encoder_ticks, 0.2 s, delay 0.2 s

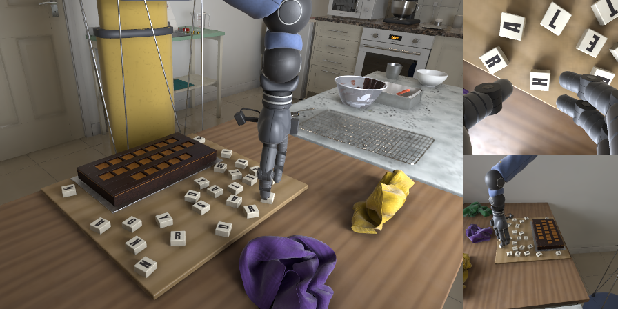R joints 81 21 -114 71 -61 0 15, 866 -137 67, 1 0 -100, -60 80 0, 52, tips 0 -44 177, 15 30 178, -15 30 178. Torso joints 884. Base. Camera 1334 -627 475, -69 56 -46, 61 79 4
2972,2289,750,2861,1350,2046,2219,52,0,-44,177,15,30,178,-15,30,178,884,0,0,2048

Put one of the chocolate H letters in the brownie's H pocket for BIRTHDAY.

2967,2288,750,2858,1354,2043,2217,31,0,-26,173,15,19,175,-15,19,175,884,0,0,2048
